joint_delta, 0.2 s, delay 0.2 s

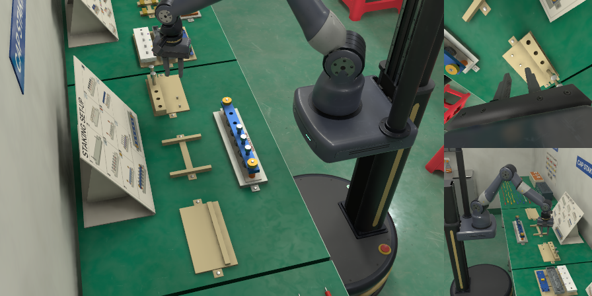R joints 28 46 75 0 59 -95, 515 -239 935, 1 0 -100, 92 -38 1, 32. Torso joints 526. Base. Camera 698 1082 1925, -18 -68 -71, -97 25 0

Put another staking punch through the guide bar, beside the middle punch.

R546619287499593520500 B500500500
